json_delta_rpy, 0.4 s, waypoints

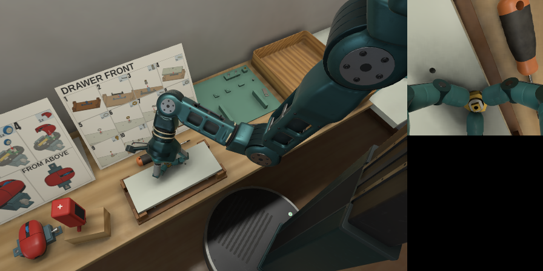R 393 134 59, 0 0 -100, 20 -98 0, 20, tips 0 -16 136, 15 9 137, -18 11 137. Base. Camera 103 384 831, 28 -45 -85, -82 -57 3

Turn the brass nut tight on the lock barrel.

{"arm": {"position": {"x": -0.4, "y": -0.1, "z": -0.3}, "rotation": {"roll": 0.0, "pitch": 0.0, "yaw": -0.9}, "grip": 0.15, "thumb": {"thumb_x": 0.0, "thumb_y": -1.6, "thumb_z": 0.0}, "index": {"index_x": 0.9, "index_y": 0.5, "index_z": 0.0}, "middle": {"middle_x": -1.6, "middle_y": 1.1, "middle_z": 0.0}}}
